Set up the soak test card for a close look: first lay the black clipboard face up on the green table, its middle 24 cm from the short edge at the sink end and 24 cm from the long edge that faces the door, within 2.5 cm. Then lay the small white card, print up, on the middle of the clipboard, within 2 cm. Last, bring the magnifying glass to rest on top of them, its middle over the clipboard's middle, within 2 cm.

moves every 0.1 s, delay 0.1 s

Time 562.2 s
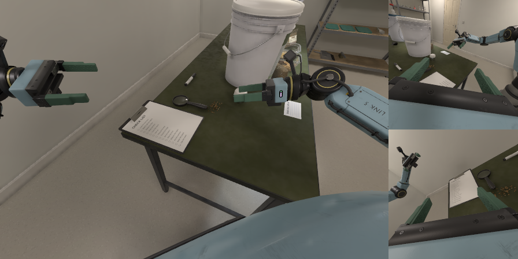C548 R532574354407529524534534588110e623566277 L436552336597511521520510402110e393575256

R474510508501490510500
R467515511501494502500
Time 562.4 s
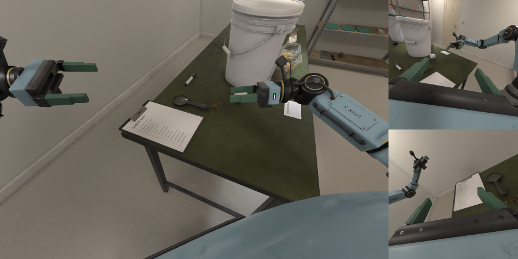C548 R527576356403518516522537590110e617575280 L436552336597511521520510402110e392575256

R460517514502497493500
R454519517503500487500
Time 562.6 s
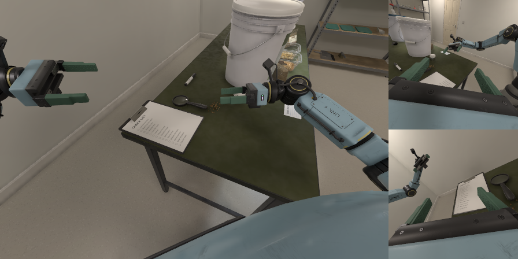C548 R517580359403521512519535592110e609579289 L436552336597511521520510402110e393575256

R451518518503502484500
R450515517503502484500e468497536
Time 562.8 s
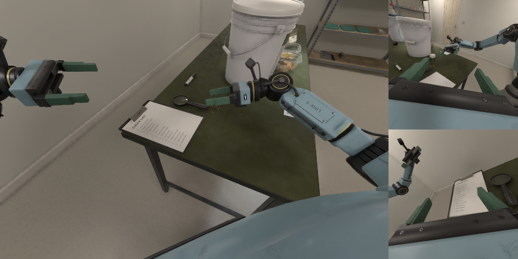C548 R507584363406532513523531592110e603578298 L436552336597511521520510402110e393575256

R450512516503502485500e462498535
R449509516502502485500e458497533
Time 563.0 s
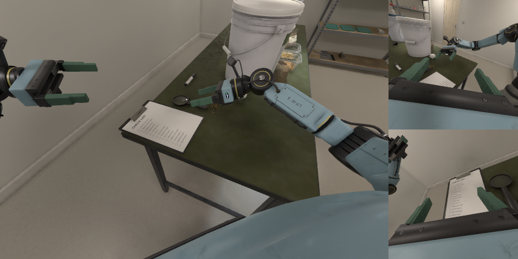C548 R498586366409539514526527593110e599578301 L436552336597511521520510402110e393575256

R449506515502503486500
R449504514503503486500
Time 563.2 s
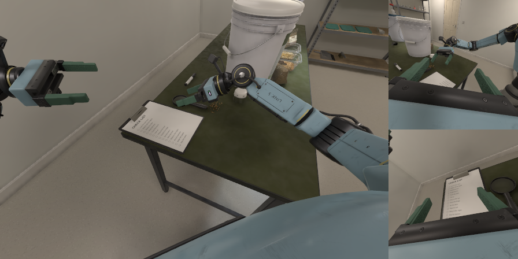C548 R487588369414548516530523593110e590577309 L436552336597511521520510402110e393575256

R449503513503502486500
R448501513503502487500
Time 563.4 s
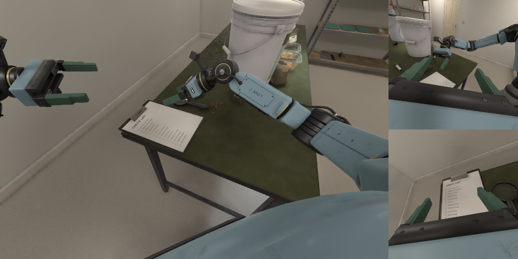C548 R473589373421558518534517593110e573574318 L436552336597511521520510402110e393575256

R449501512503502486500
R449500512503502486500
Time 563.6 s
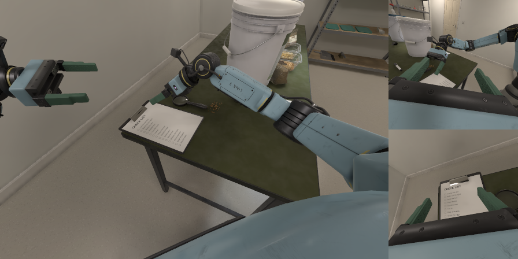C548 R465590375425563520536513593110e567573320 L436552336597511521520510402110e393575256

R451499511503502486500
R455500510502502487500
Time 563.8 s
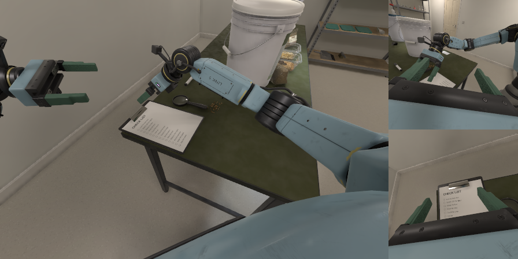C548 R454589378433571522537507592110e554568324 L436552336597511521520510402110e393575256

R466500508502502490500
R478500505501501494500
